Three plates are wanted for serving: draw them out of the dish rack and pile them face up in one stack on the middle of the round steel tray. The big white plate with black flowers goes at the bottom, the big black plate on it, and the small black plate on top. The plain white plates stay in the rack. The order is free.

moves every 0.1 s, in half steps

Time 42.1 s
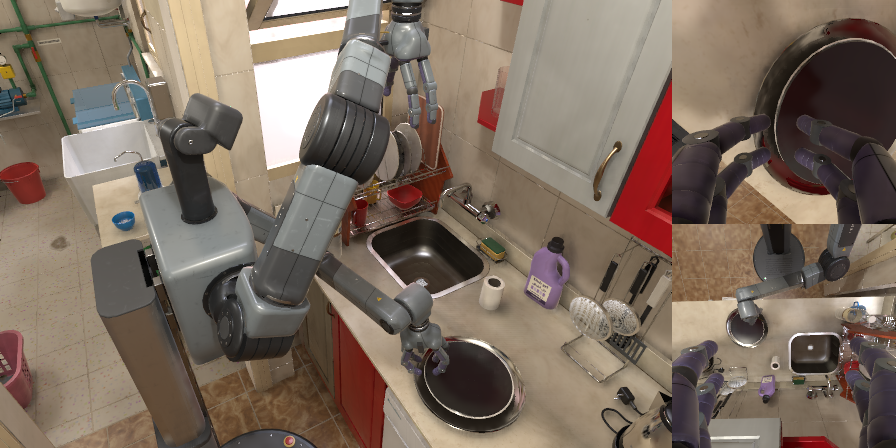C538 R535602486500600500455500589151t522413676i522587676m478587676r478413676e502575391 L562781441525597496596474485029t522524676i522475676m478475676r478523676e461716509

L519470496497500469500
L521462497494500465500
L526456505493496464500
L533452519492488466500
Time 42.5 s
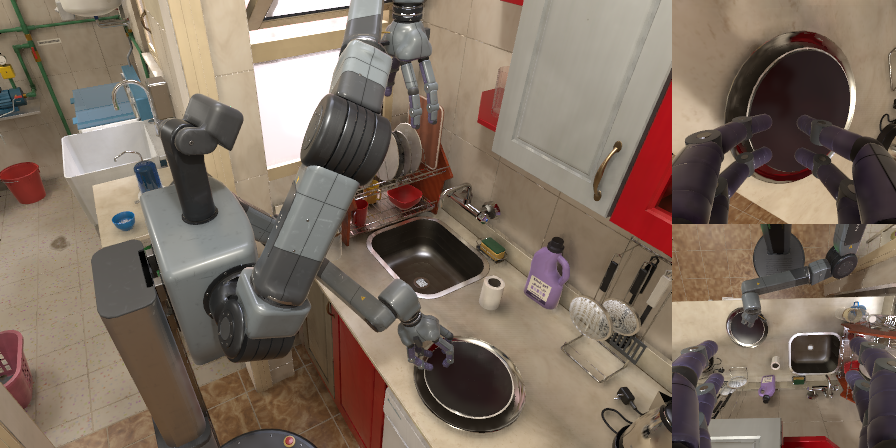C538 R535602485500600500455500589151t522413676i522587676m478587676r478413676e502575391 L568772441549587494586451489028t522524676i522476676m478476676r478523676e454718515

L542456538490480472500e473510511
L553464554488474478500
L556468564488470482500
L554468567487468484500
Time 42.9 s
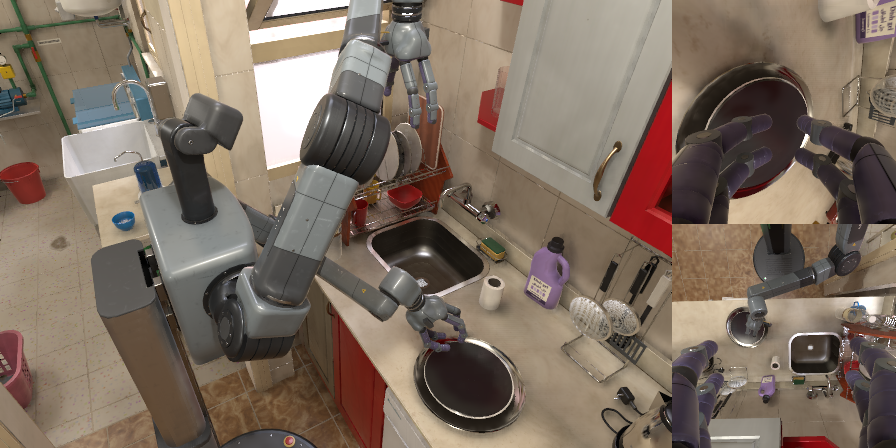C538 R535602486500600500455500589151t522413676i522587676m478587676r478413676e502575391 L580763454563578498577438511028t522524676i522476676m478476676r478523676e451719517

L550468572487468484500
L548466575488468482500
L545466576488468482500
L544468575488468485500
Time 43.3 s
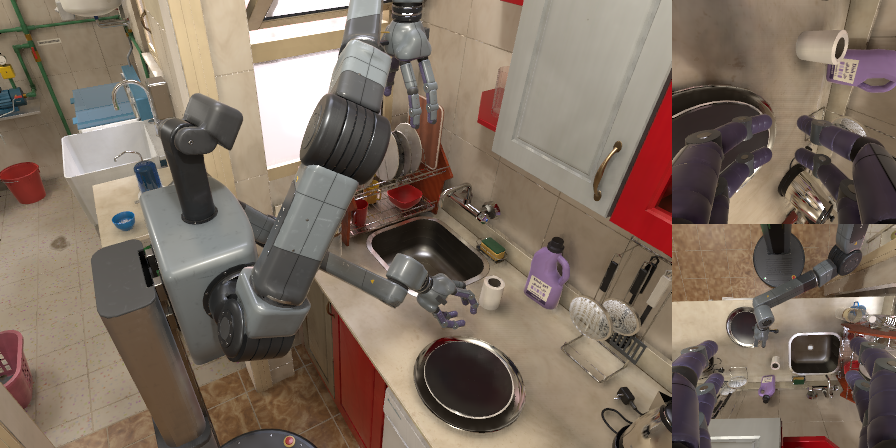C538 R535602486500600500455500589151t522413676i522587676m478587676r478413676e502575391 L591755470571570507564431535028t522524676i522476676m478476676r478523676e450719517

L543468577488470485500
L539468579488470482500e498506492
L535470581488468482500
L533470580488468485500
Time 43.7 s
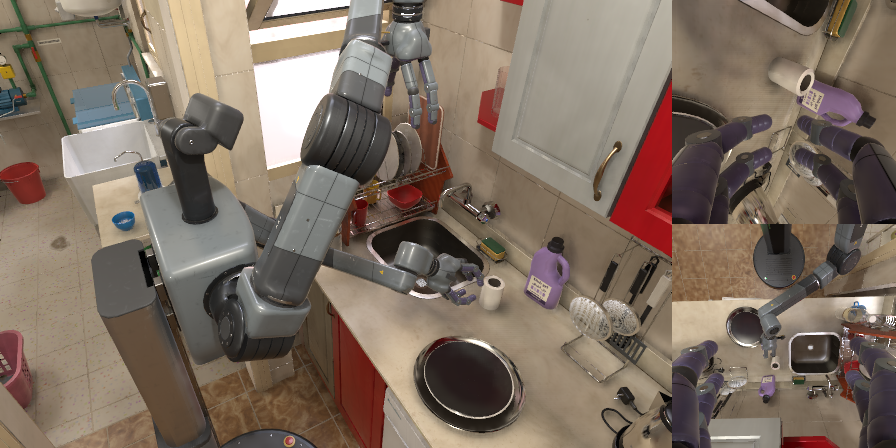C538 R535602485500600500455500589151t522413676i522587676m478587676r478413676e502575391 L600749489576563518545430555028t522524676i522476676m478476676r478523676e450720516

L532468582488468485500
L528468584488468482500
L524472583488468482500
L522472582488468485500
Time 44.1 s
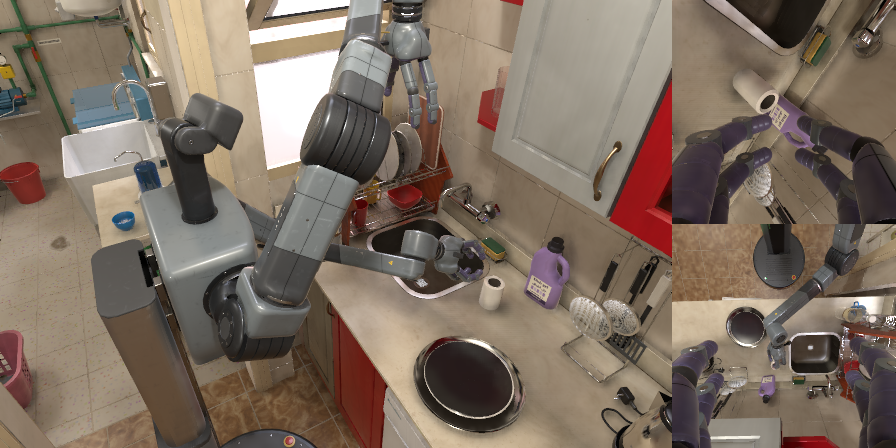C538 R535602486500600500455500589151t522413676i522587676m478587676r478413676e502575391 L606742508577556531521432570028t522524676i522476676m478476676r478523676e452719514

L519470583489468483500
L516472585489468483500
L511474584491468484500
L509470583492468483500
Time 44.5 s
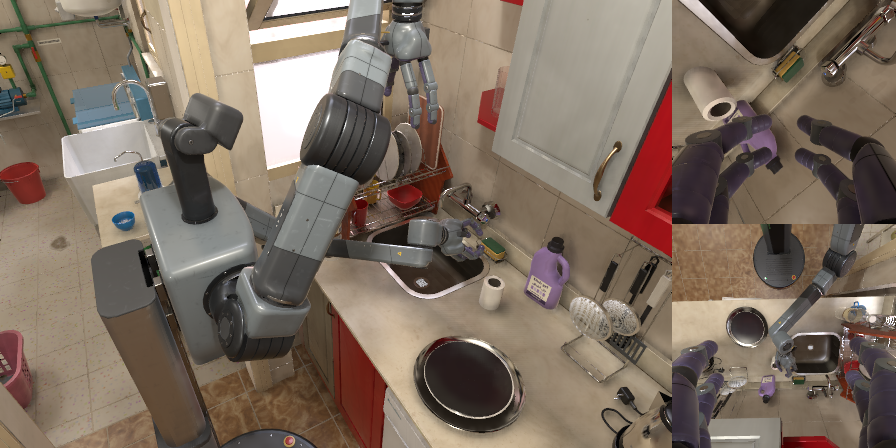C538 R535602486500600500455500589151t522413676i522587676m478587676r478413676e502575391 L609735527574550545495437578028t522524676i522476676m478476676r478523676e455718513

L505470583492466483500
L501470582492466483500
L497468580494468484500
L493470579494466484500
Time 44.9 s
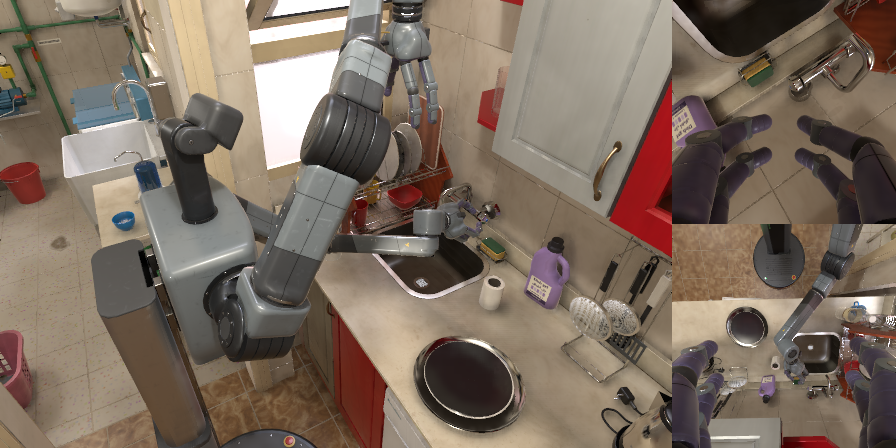C538 R535602486500600500455500589151t522413676i522587676m478587676r478413676e502575391 L609728546567544560468444577028t522524676i522476676m478476676r478523676e459716512

L488468576497466483500
L484468574497466483500
L480470573497466483500
L476468568498466484500
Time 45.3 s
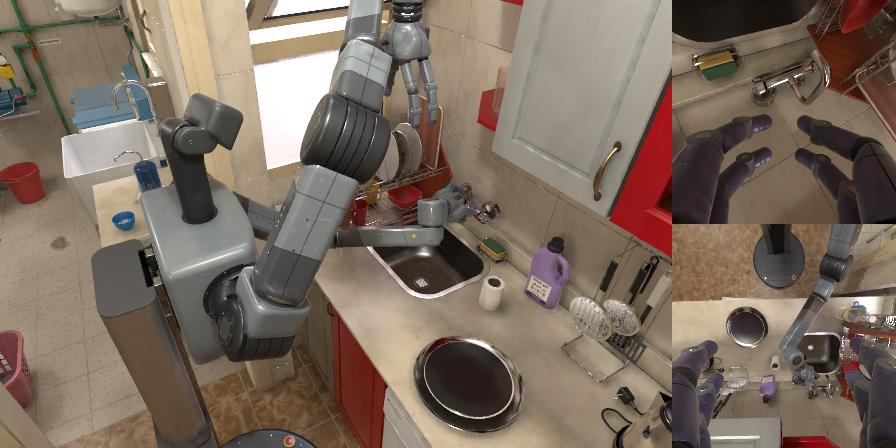C538 R535602486500600500455500589151t522413676i522587676m478587676r478413676e502575391 L605721563555539574443452567028t522524676i522476676m478476676r478523676e463713511

L473470566500466486500
L469470564500466486500
L467470560498466484500
L465474556498466484500
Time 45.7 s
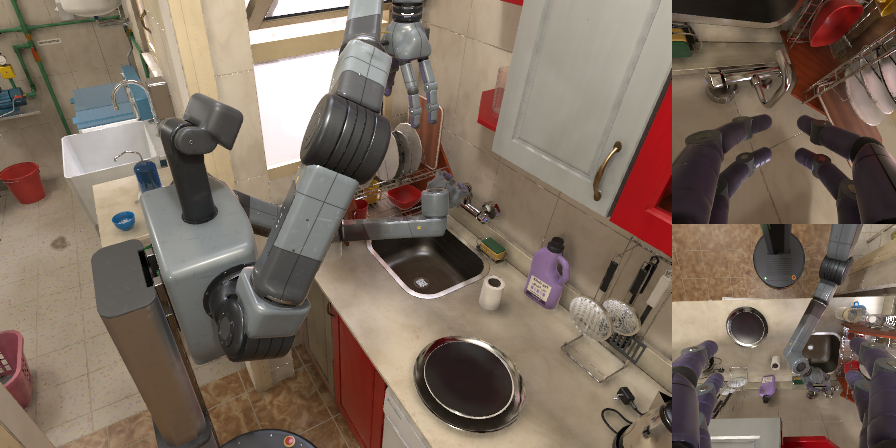C538 R535602486500600500455500589151t522413676i522587676m478587676r478413676e502575391 L597715577538534586423461550028t522524676i522476676m478476676r478523676e467709512

L463474552498466484500
L461476551498464484500
L462478547498464484500
L459482543500466486500
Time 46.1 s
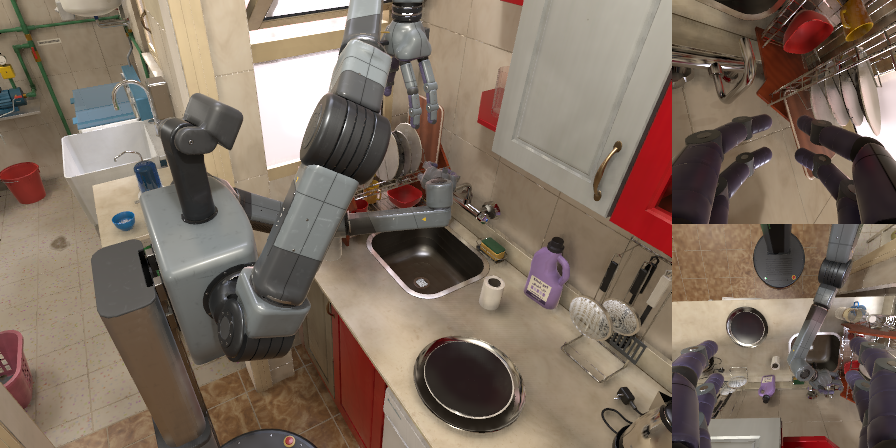C538 R535602486500600500455500589151t522413676i522587676m478587676r478413676e502575391 L588710588518532593408472528028t522524676i522476676m478476676r478523676e471705512

L458482537500466486500
L458482534498466484500
L458484530498466484500
L458488527497466486500
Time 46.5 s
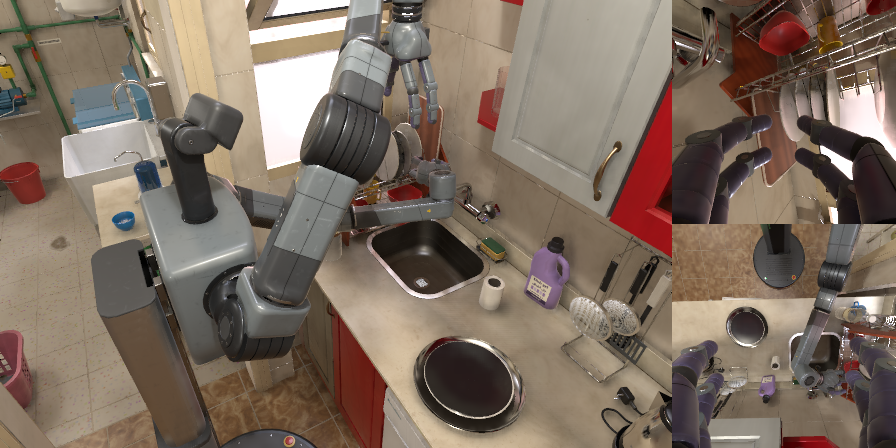C538 R535602486500600500455500589151t522413676i522587676m478587676r478413676e502575391 L578707596498532595401483504028t522524676i522476676m478476676r478523676e475699511

L460488524498466484500
L460490524498466484500
L455496535499468487500
L451502549498474489500
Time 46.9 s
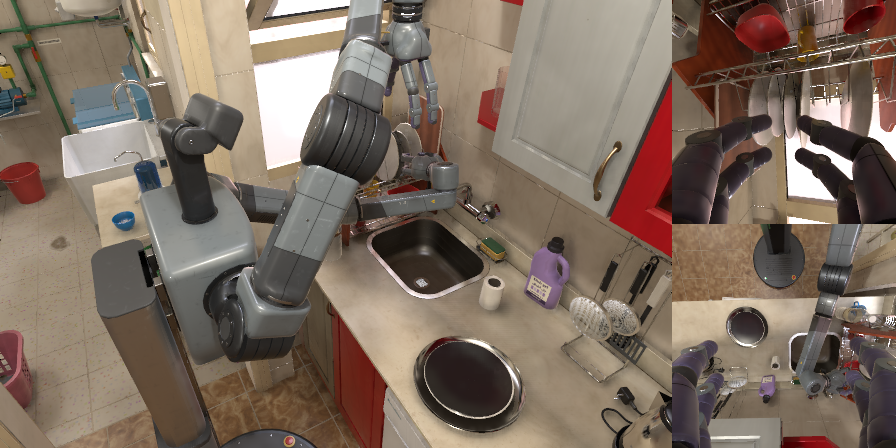C538 R535602485500600500455500589151t522413676i522587676m478587676r478413676e502575391 L568705603479535591402494480028t522524676i522476676m478476676r478523676e480692511

L458506549497484493500
L472506542
L486502524
hold
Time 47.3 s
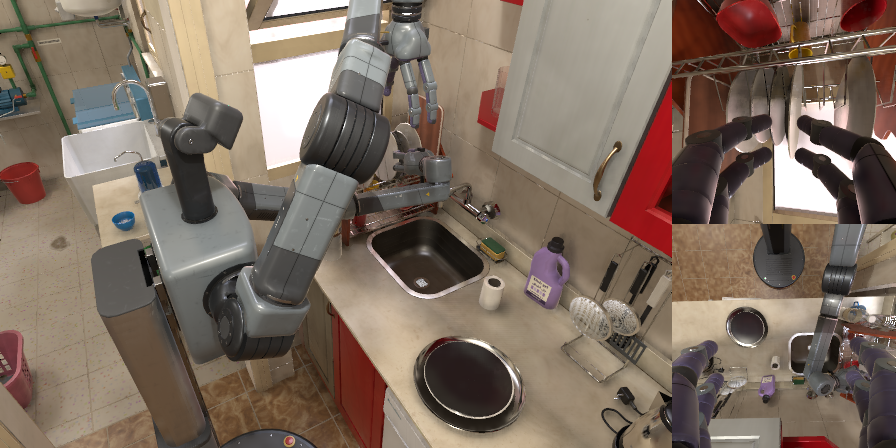C538 R535602486500600500455500589151t522413676i522587676m478587676r478413676e502575391 L562706610475536590403496475028t522524676i522476676m478476676r478523676e479691514

hold
hold
hold
hold
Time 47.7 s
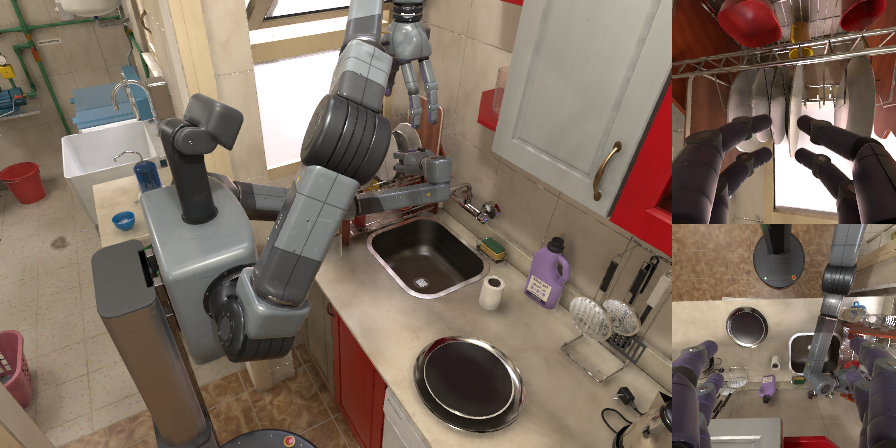C538 R535602485500600500455500589151t522413676i522587676m478587676r478413676e502575391 L563706610475536590403496475028t522524676i522476676m478476676r478523676e479691514

hold
L499502502
hold
hold
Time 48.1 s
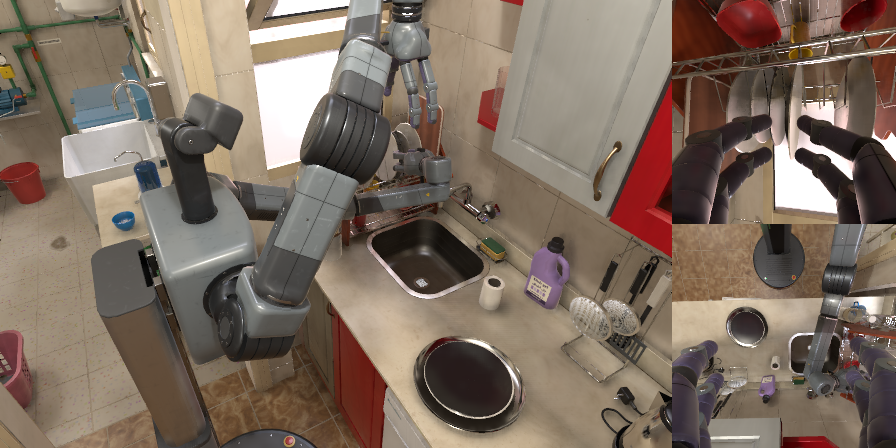C538 R535602486500600500455500589151t522413676i522587676m478587676r478413676e502575391 L563707610475536590403496475028t522524676i522476676m478476676r478523676e479691514

hold
hold
L494502508503498495500t500498499i500503499m500504499r500497499
L490504515507498490500t500491498i500513496m500513496r500487496
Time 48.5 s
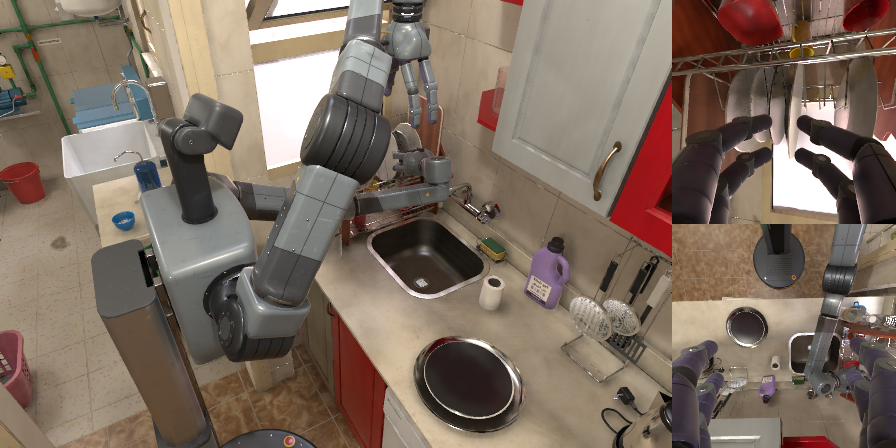C538 R535602485500600500455500589151t522413676i522587676m478587676r478413676e502575391 L562707611475535590403499474026t522523675i522478676m478478676r478522676e479691515

L488506518506498487500t500497500i500505499m500505499r500495499
L488508518506498487500t500491497i500514495m500514495r500486495
L488508521506500492500t500503501i500495502m500495502r500505502
L487508523503500495500
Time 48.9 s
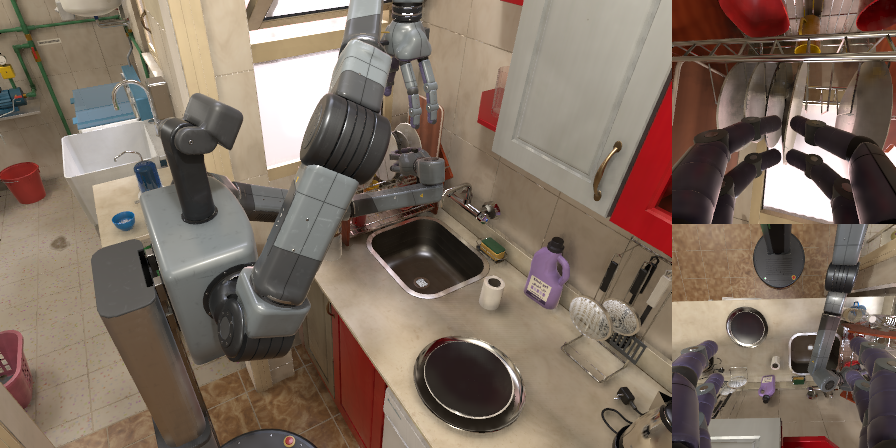C538 R535602486500600500455500589151t522413676i522587676m478587676r478413676e502575391 L559708616477533592404507474012t522517674i522486673m478486674r478514673e476694517

L489508519
L491508518
L489508517
L487506516
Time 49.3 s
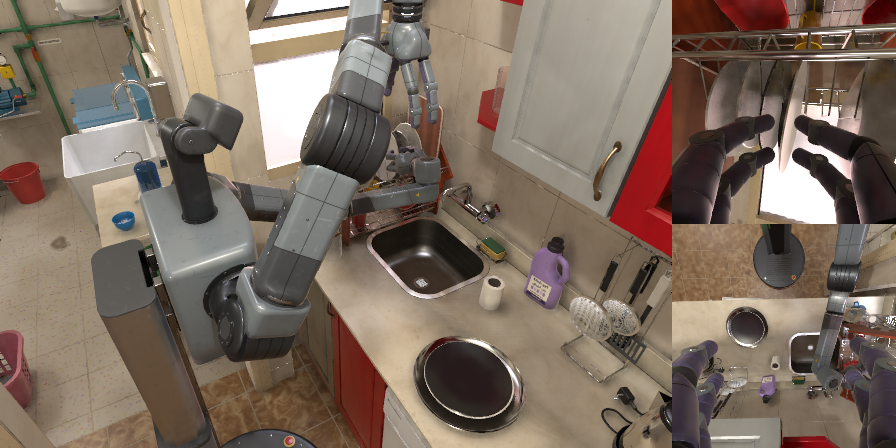C538 R535602486500600500455500589151t522413676i522587676m478587676r478413676e502575391 L557710620477533592404508473022t522521676i522480676m478480676r478520676e474695519

L487504508501500498500
L486502500502500497500
L483502493502500494500
L484500492502500494500
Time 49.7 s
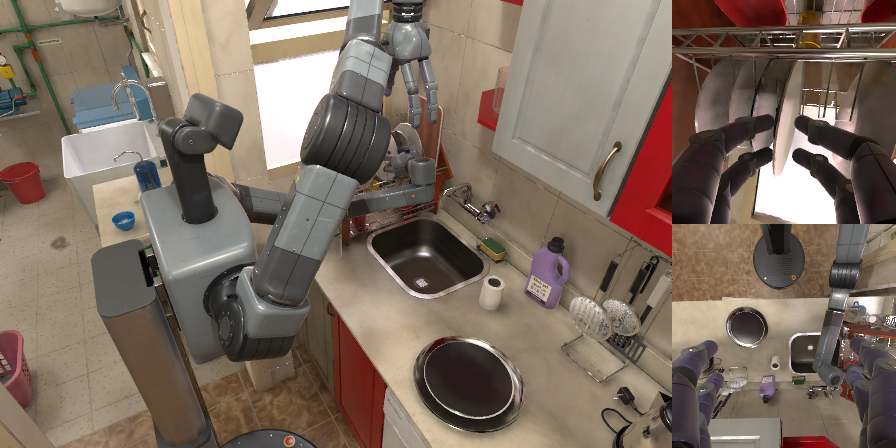C538 R535602486500600500455500589151t522413676i522587676m478587676r478413676e502575391 L554711620479533592404512474022t522521676i522480676m478479676r478520676e470699520

L484500492503500495500
L484500492
L481502492502498497500
L484500492503498495500
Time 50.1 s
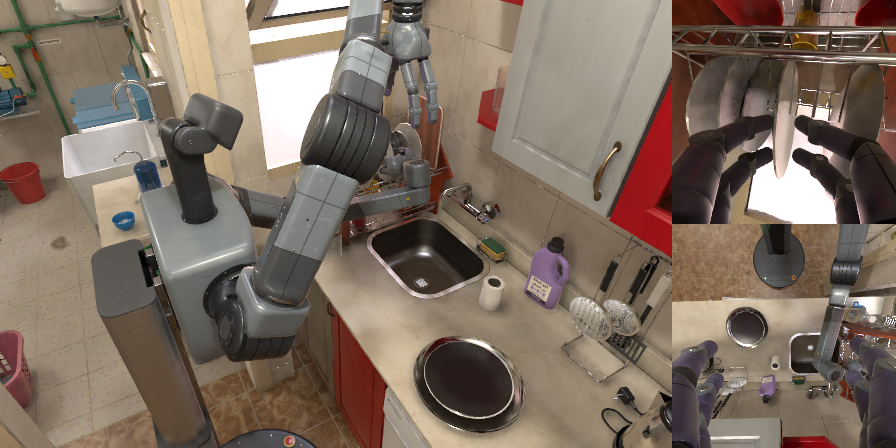C538 R535602486500600500455500589151t522413676i522587676m478587676r478413676e502575391 L550711618479532593405515474022t522521676i522480676m478479676r478520676e465704521

L484502492503500495500
L484500492503500495500
L488500489
L490498486502498497500
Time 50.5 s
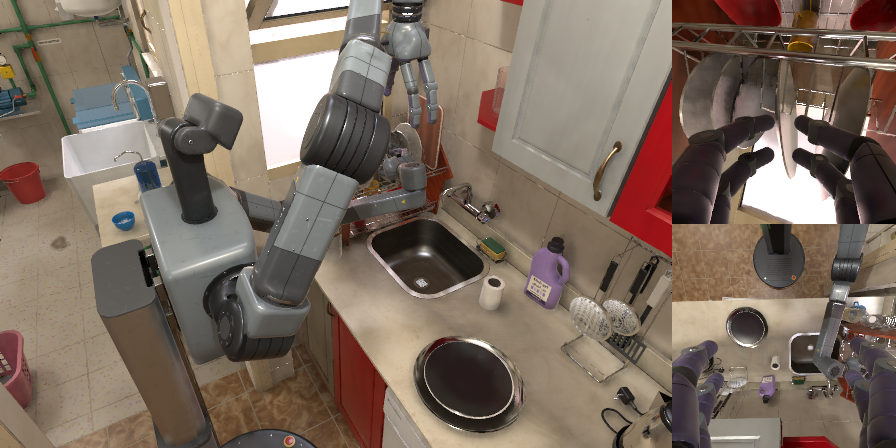C538 R535602486500600500455500589151t522413676i522587676m478587676r478413676e502575391 L547711616481531593405519474022t522521676i522479676m478479676r478520676e461708521

L500494478
L513490473500500500500
L523486472497502501500
L527484477496502502500
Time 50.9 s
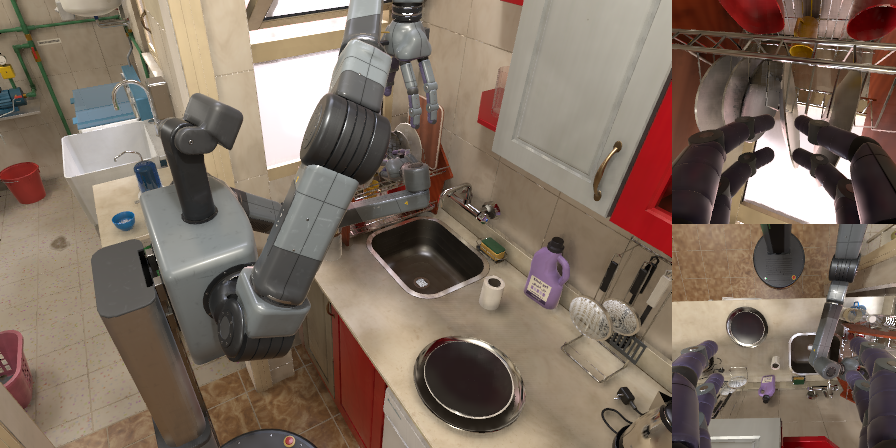C538 R535602486500600500455500589151t522413676i522587676m478587676r478413676e502575391 L550709610481531593405519475022t522521676i522479676m478479676r478520676e462709519

L532486492492502504500
L538488508488504504500
L540490519485506504500
L537492524484506506500
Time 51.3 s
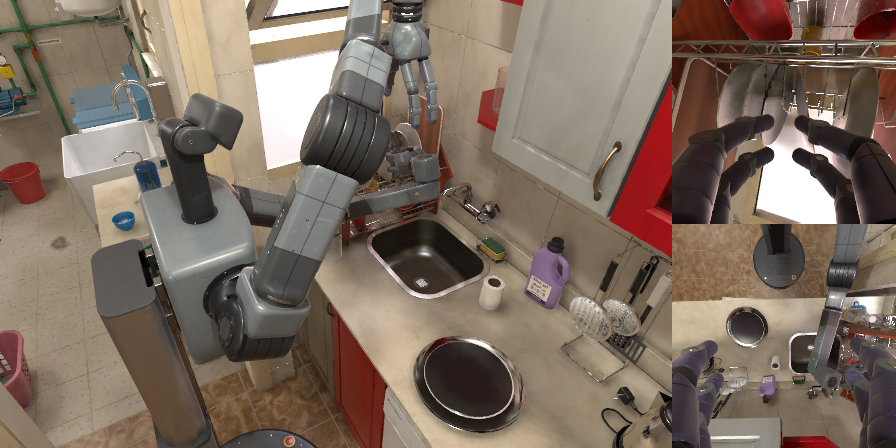C538 R535602486500600500455500589151t522413676i522587676m478587676r478413676e502575391 L559707613482539590404513476022t522521676i522479676m478479676r478520676e470701518

L538492526482508505500
L538492523482508505500
L537492520485506504500
L531492518488506504500
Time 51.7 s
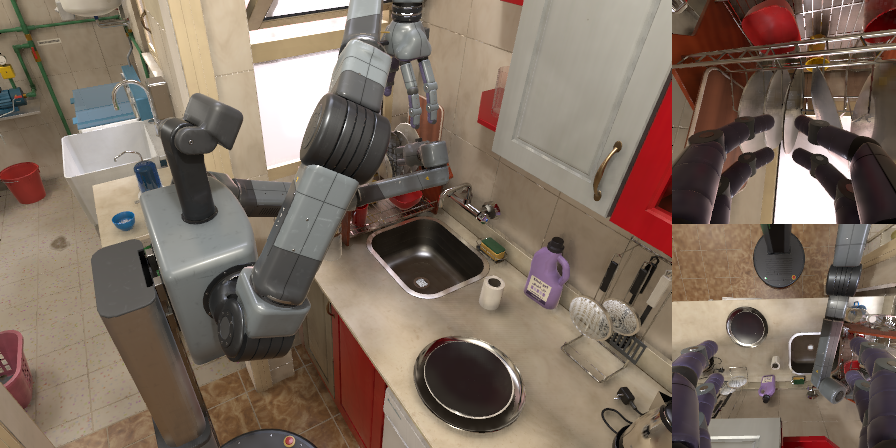C538 R535602486500600500455500589151t522413676i522587676m478587676r478413676e502575391 L567706618484549586403506479022t522521676i522479676m478479676r478520676e480687517

L518494509
hold
hold
hold
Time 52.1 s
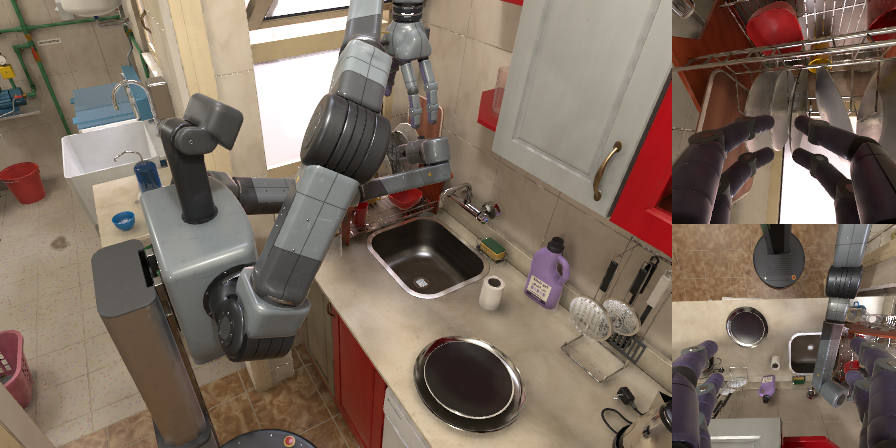C538 R535602486500600500455500589151t522413676i522587676m478587676r478413676e502575391 L568705618485550585402505480022t522521676i522479676m478479676r478520676e482683516

L494504508t500497500i500504500m500504500r500497500
L492508516499502502500t500496500m500505500r500496500
L489512519i500504500r500496500
L489512519i500503499m500504499r500497499
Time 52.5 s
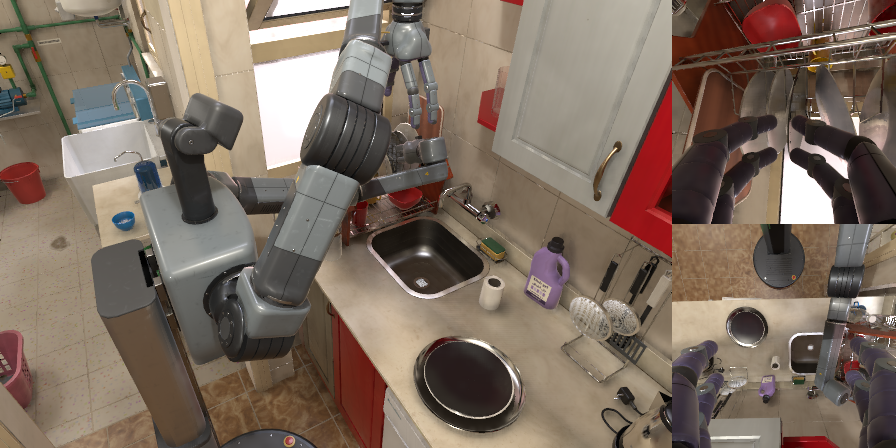C538 R535602485500600500455500589151t522413676i522587676m478587676r478413676e502575391 L566707622485551585402504481015t522517675i522483676m478484676r478517676e481683518

L489512517499500502500t500492497i500513495m500513495r500487495
L490508515t500498500i500504499m500504499r500496499
L492506512t500493497i500510496m500510496r500490496
L494504508t500503502i500494503m500493503r500506503
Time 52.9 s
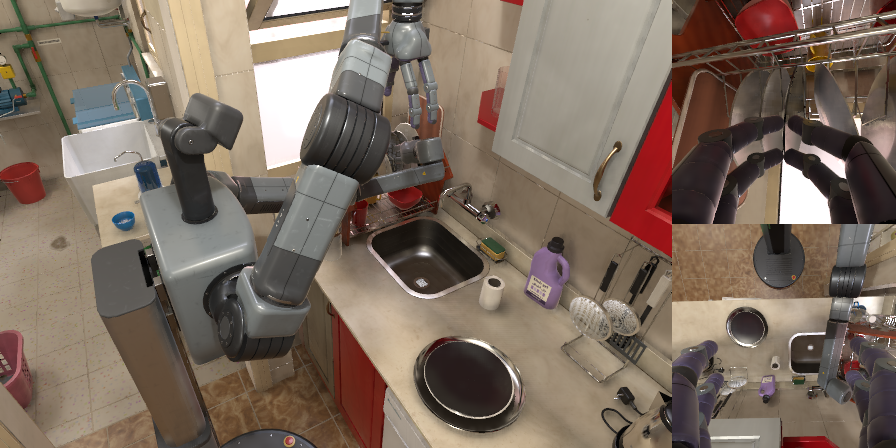C538 R535602486500600500455500589151t522413676i522587676m478587676r478413676e502575391 L565709625485551585402504481001t522512674i522492673m478492673r478509673e480683519

L496504507
L496504507m500493503
L496504507
L496504507
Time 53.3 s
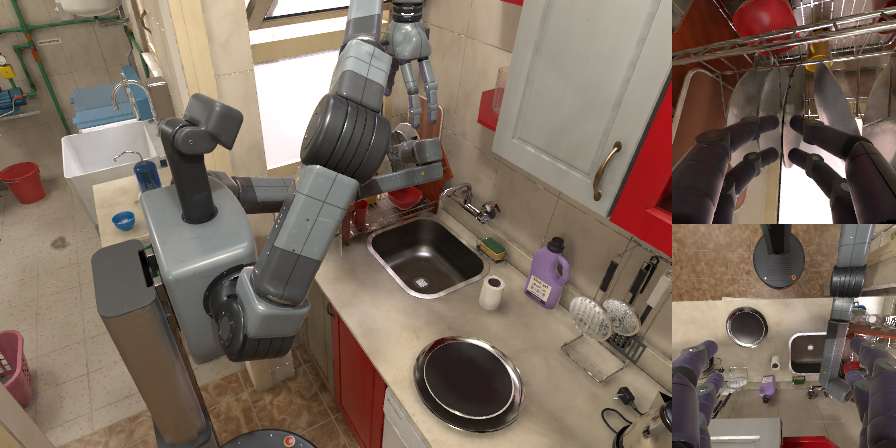C538 R535602486500600500455500589151t522413676i522587676m478587676r478413676e502575391 L564710626485551585402504481011t522515676i522485676m478485676r478515676e480683519

L497504505
L497504505
L497504505
L497504505
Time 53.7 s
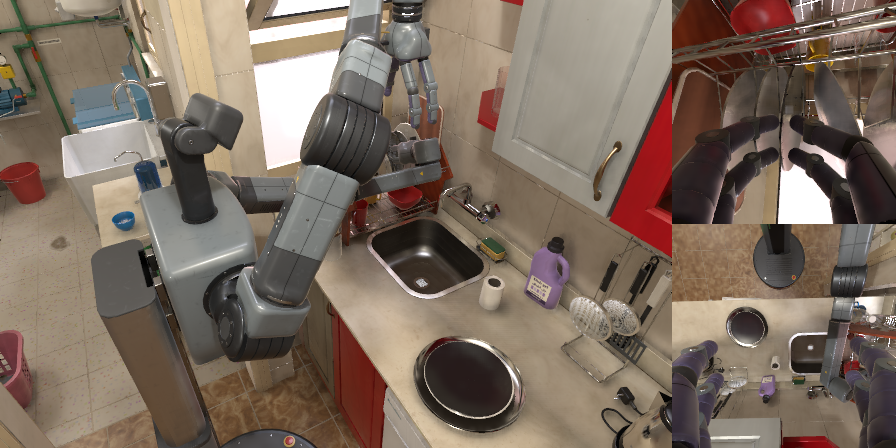C538 R535602486500600500455500589151t522413676i522587676m478587676r478413676e502575391 L563711628485551585402504481011t522515676i522485676m478485676r478515676e480684520

L498504506
L498502506
L499502504
L501502503
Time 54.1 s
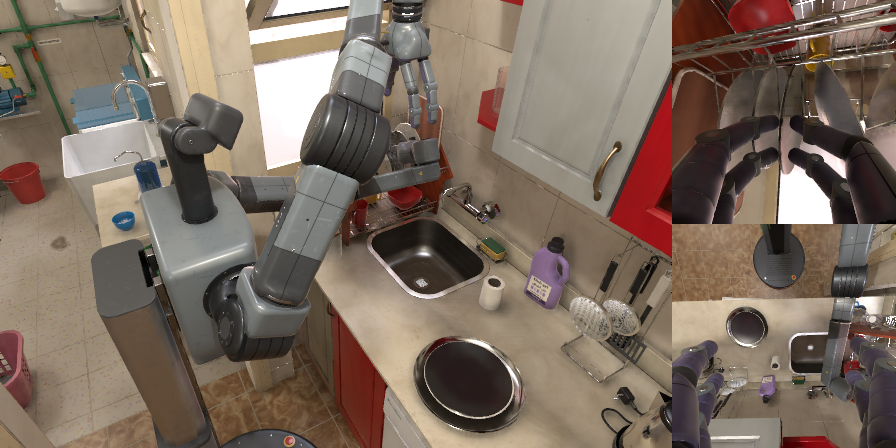C538 R535602486500600500455500589151t522413676i522587676m478587676r478413676e502575391 L563712629485551585402504481011t522515676i522485676m478485676r478515676e480683520

hold
L500498500
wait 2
Lt500496500i500504500m500504500r500496500
L500500500t500495500m500505500
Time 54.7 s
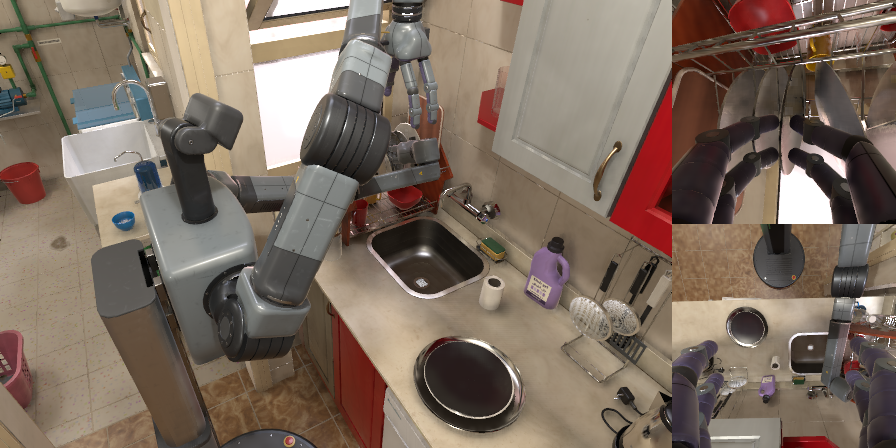C538 R535602486500600500455500589151t522413676i522587676m478587676r478413676e502575391 L563712629485551585402504481010t522515676i522485676m478485676r478515676e480682520

Lt500495500i500505500m500505500r500495500
Lt500495500i500505500m500505500r500495500
Lt500495500i500505500m500505500r500495500
Lt500499500i500500499m500501500r500495500
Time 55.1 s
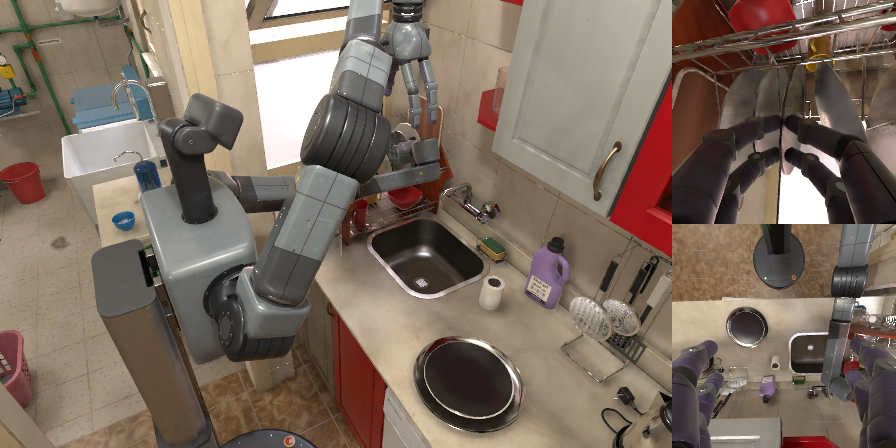C538 R535602485500600500455500589151t522413676i522587676m478587676r478413676e502575391 L563712629485551585402504481001t522509677i522489677m478490677r478510677e480682520

Lt500492496i500512494m500513494r500489495
Lt500484491i500524487m500525486r500477487
Lt500478487i500533481m500533480r500469481
Lt500479488i500532482
hold
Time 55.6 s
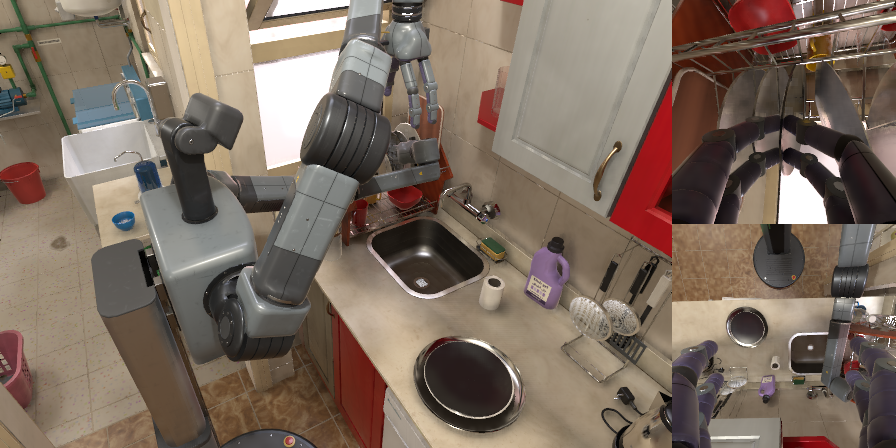C538 R535602486500600500455500589151t522413676i522587676m478587676r478413676e502575391 L563712629485551585402504481000t522507675i522491675m478491675r478508675e480682520

Li500531483m500531482
L501496498
L508482488505502503500
L514464476511504505500
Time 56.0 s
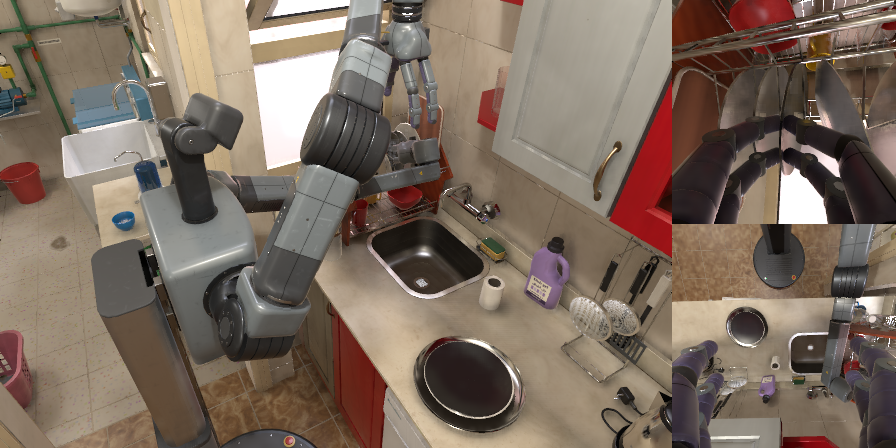C538 R535602486500600500455500589151t522413676i522587676m478587676r478413676e502575391 L563711629485550585402503481000t522507675i522491675m478491675r478508675e480683520

L520454463517504507500
L525452452522506510500
L531464432527510513500
L534476417530512513500
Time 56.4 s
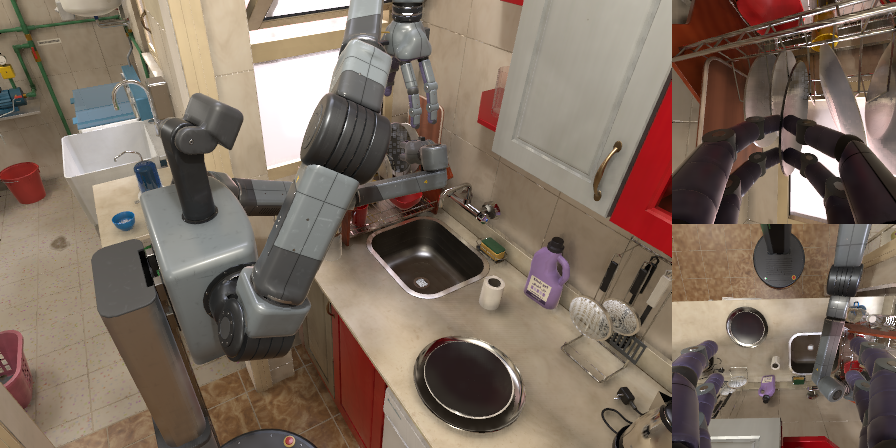C538 R535602486500600500455500589151t522413676i522587676m478587676r478413676e502575391 L569701618488536593401499487000t522507675i522491675m478491675r478508675e479688517

L535488408530514513500
L534492405530518513500
L531500400527520511500
L527506398523522506500
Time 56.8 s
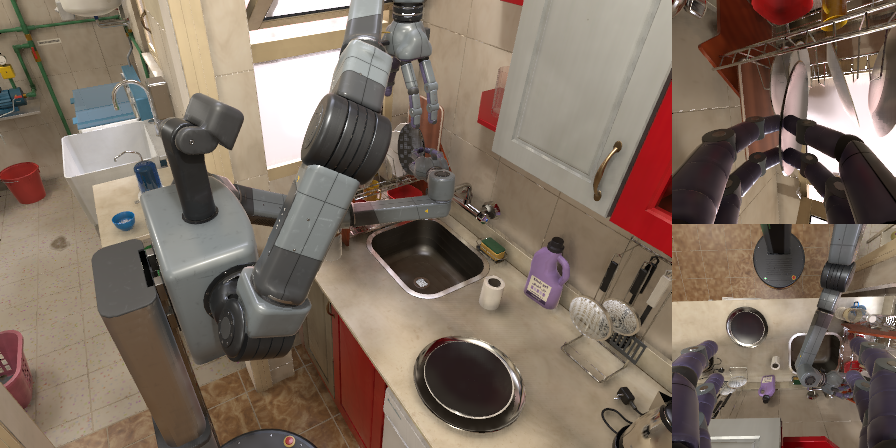C538 R536602486500600500455500589151t522413676i522587676m478587676r478413676e502575391 L577699597498516599400492500000t522507675i522491675m478491675r478508675e474700513

L523512397518524505500
L517520398516526508500
L511528401517526511500
L501536405518526512500e448544506
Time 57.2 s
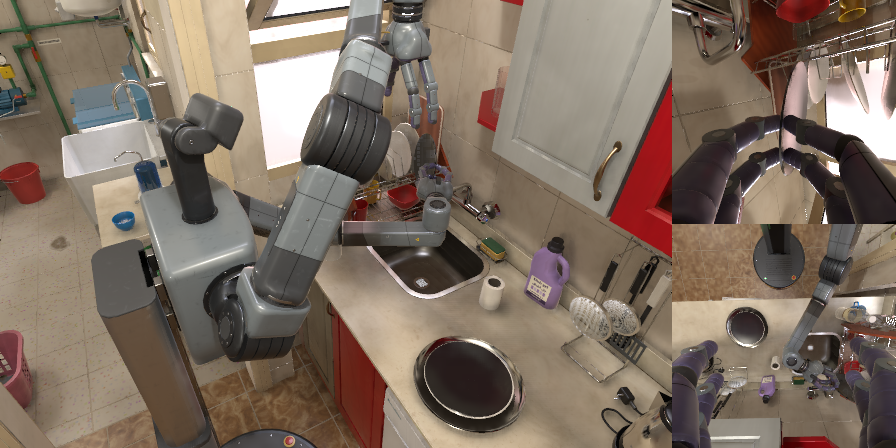C538 R535602486500600500455500589151t522413676i522587676m478587676r478413676e502575391 L582703575517505598403485518000t522507675i522491675m478491675r478508675e465711511

L492544408519526515500e442540512
L484548412520526521500
L482548416520524521500
L481548417520524521500
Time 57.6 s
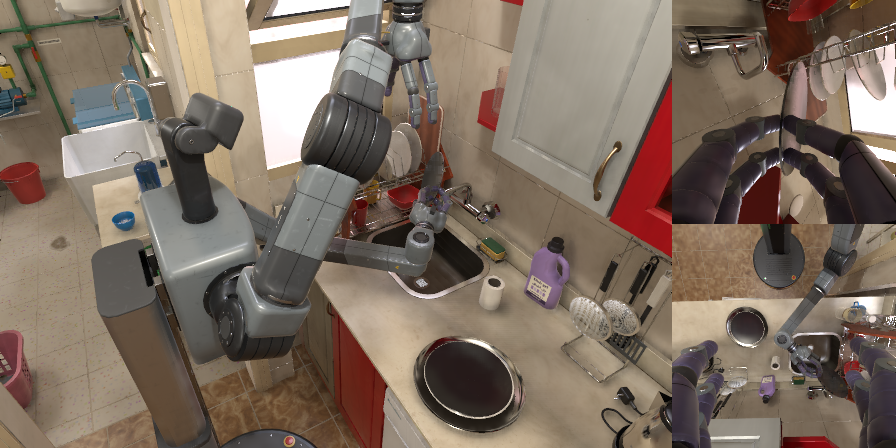C538 R535602486500600500455500589151t522413676i522587676m478587676r478413676e502574391 L580713554536496593411469533000t522507675i522491675m478491675r478508675e452720513

L481546417520526521500
L481546420520526521500
L482544423521524519500
L482544423519524518500
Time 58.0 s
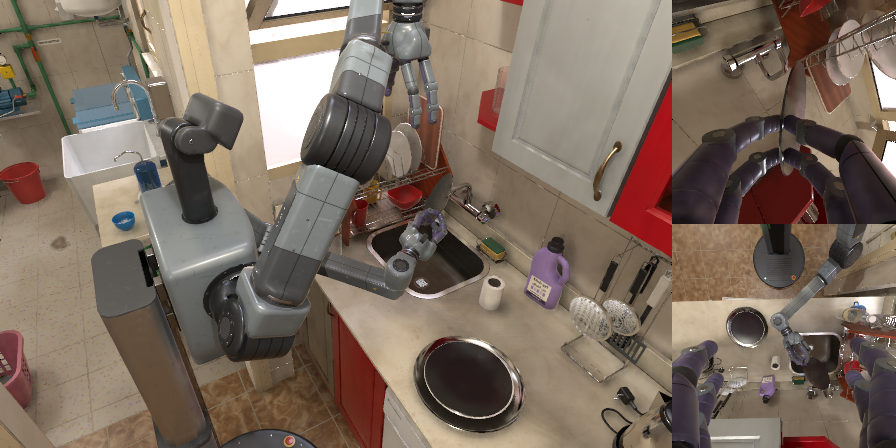C538 R535602486500600500455500589151t522413676i522587676m478587676r478413676e502574390 L577724536555491583425451544000t522507675i522491675m478491675r478508675e440724516

L483542424518526519500
L482538426520526521500
L483538428520526521500
L484536430518526519500e474496524
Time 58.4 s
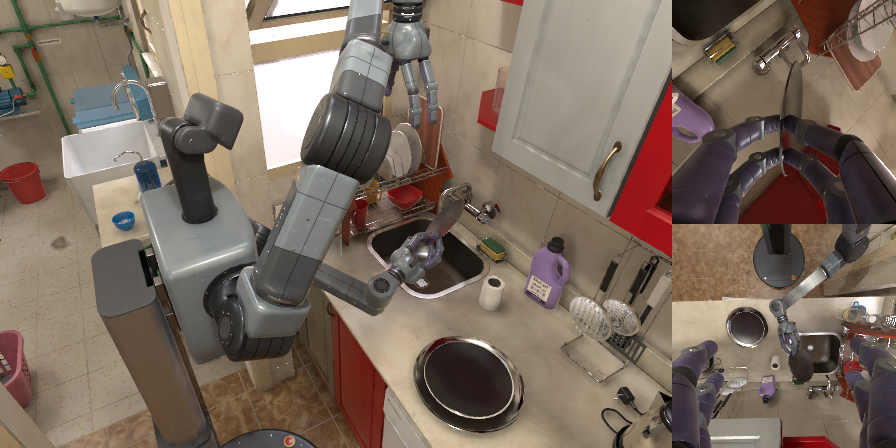C538 R535602486500600500455500589151t522413676i522587676m478587676r478413676e502574390 L574733518571490569443434549000t522507675i522491675m478491675r478508675e432725519

L484534430519526518500e478494522
L486534431519526518500e479494517
L488532432518526519500e482494517
L488530432518524519500e486494517
